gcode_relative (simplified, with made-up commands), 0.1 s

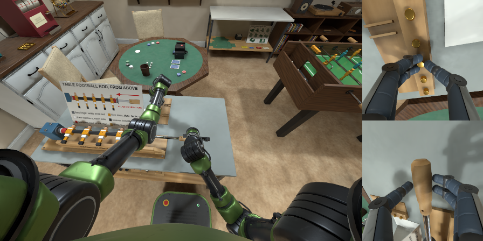R 446 -32 871, 35 -1 -94, -94 2 -35, 36, tips 0 -27 146, 12 26 146, -12 26 146. L 739 216 820, 0 0 -100, 28 96 0, 4, tips 0 11 146, 12 -8 148, -12 -12 147. Base. Camera 106 5 1543, 57 4 -82, 6 -100 0

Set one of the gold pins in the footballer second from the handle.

T1 G91 G1 X-0.1 Y0.7 Z0.2 A0.0 B0.0 C0.0 S35.9
T2 G91 G1 X0.0 Y0.0 Z0.0 A0.0 B0.0 C0.0 S0.0
T2 M100 (thumb) 0.0 -2.3 -1.4
T2 M100 (index) 0.0 0.9 -0.9
T2 M100 (middle) 0.0 1.5 -0.9
